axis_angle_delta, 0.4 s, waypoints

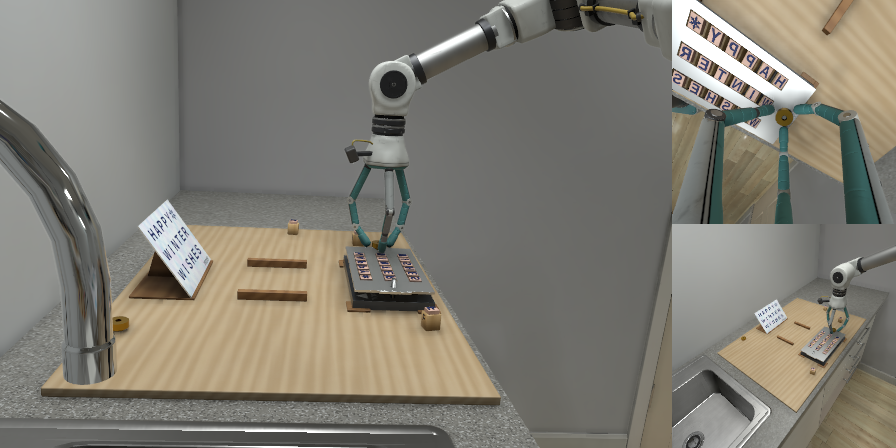R 200 -684 61, 0 0 -100, -35 -94 0, 34, tips 0 -23 199, 20 12 199, -21 12 199. Base. Camera 771 201 360, -46 -85 -25, -89 46 5

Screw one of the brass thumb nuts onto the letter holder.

position: 0.0 0.0 0.0; rotation: 0.00 0.00 1.00 51.2; gripper: 2.3; thumb: 0.0 0.6 0.0; index: -0.4 -0.3 0.0; middle: 0.6 -0.3 0.0
base: 0.0 0.0 0.0
